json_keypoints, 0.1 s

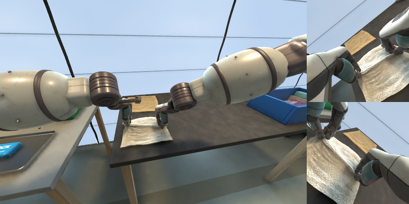R 696 -152 21, 0 -1 -100, 99 16 0, 0, tips 23 50 151, 30 71 154, 6 71 153. L 699 29 69, 0 0 -100, -99 16 0, 0, tips 21 -51 152, 27 -69 154, 6 -67 153. Base. Head -11 29. Camera 275 -18 407, 86 -17 -48, -20 -98 0
{"right": {"points": [696.0, -151.8, 141.5, 686.1, -154.1, 21.5, 706.2, -150.8, 21.5], "thumb": [22.9, 50.4, 151.3], "index": [29.5, 71.5, 154.0], "middle": [5.6, 70.9, 153.0]}, "left": {"points": [699.8, 29.2, 189.2, 689.4, 30.7, 69.2, 709.2, 27.5, 69.1], "thumb": [21.4, -51.0, 152.0], "index": [27.0, -69.5, 154.4], "middle": [5.5, -67.3, 153.3]}, "base": [0.0, 0.0, 0.000], "head": [-0.200, 0.499]}

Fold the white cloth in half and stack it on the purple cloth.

{"right": {"points": [695.4, -152.4, 137.5, 685.0, -154.9, 17.5, 704.7, -151.7, 17.4], "thumb": [25.2, 75.5, 140.1], "index": [29.3, 51.7, 145.8], "middle": [6.6, 61.9, 149.9]}, "left": {"points": [700.1, 29.0, 188.9, 689.7, 30.5, 69.0, 709.4, 27.3, 68.9], "thumb": [25.5, -79.0, 139.0], "index": [28.6, -48.4, 145.3], "middle": [6.3, -58.4, 149.2]}, "base": [0.1, -0.2, 0.000], "head": [-0.201, 0.499]}
